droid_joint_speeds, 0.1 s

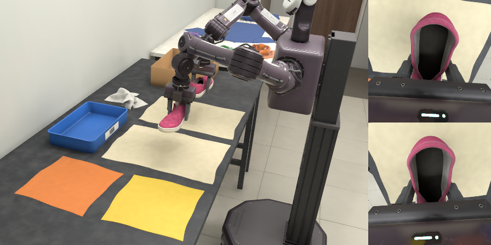R joints 125 8 -110 98 -70 30 90, 442 23 155, 3 0 -100, 100 -1 3, 56. L joints 142 60 -134 112 -83 21 46, 440 328 155, 4 0 -100, -100 -4 -4, 57. Torso joints 635. Base. Camera 7 1678 845, 26 -85 -45, -95 -32 6

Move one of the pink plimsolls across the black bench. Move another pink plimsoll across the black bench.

[-0.11, -0.01, -0.02, 0.07, 0.06, -0.14, 0.09, 0.57, -0.08, 0.10, -0.03, 0.09, 0.07, -0.13, 0.03, 0.56, -0.003, 0.000, 0.000, 0.00]
